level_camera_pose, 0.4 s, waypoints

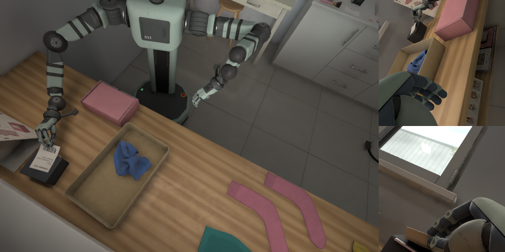R -502 819 293, 20 51 -84, -19 -82 -54, 0, tips 13 35 104, 20 44 105, 6 47 105, -8 35 48. L 144 770 534, 0 100 0, 90 0 44, 49, tips 12 -8 105, 17 -71 105, 4 -70 105, -11 -71 102. Base. Camera 1664, 10 89 45, 99 -11 0
R375705323520551416481418446000t500500500i500500500m500500500r500500500 L536692384500600500590500544049t500500500i500500500m500500500r500500500 B500500500

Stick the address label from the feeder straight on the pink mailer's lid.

R374690327t501502499i499498499m499500500r500499502 L536692384500600499590500544049
